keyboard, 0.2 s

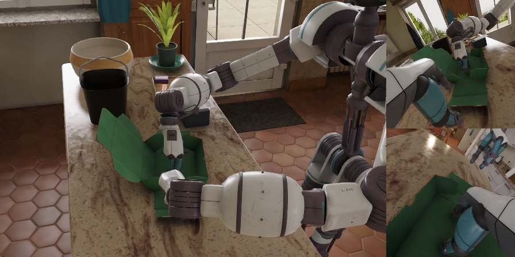R -35 915 1121, 0 100 0, 5 0 -100, 39, tips 23 16 153, 21 97 154, 9 55 93. L -19 811 848, 4 95 30, 46 24 -85, 40, tips 21 -16 153, 22 -98 154, 9 -54 93. Base. Camera 938, 2 55 84, 100 -3 0

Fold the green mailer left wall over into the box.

R> x15 index 0 1 0 L> a15 r1 w28 k4 e5 j3 x13 thumb 0 -7 0 index 0 5 0
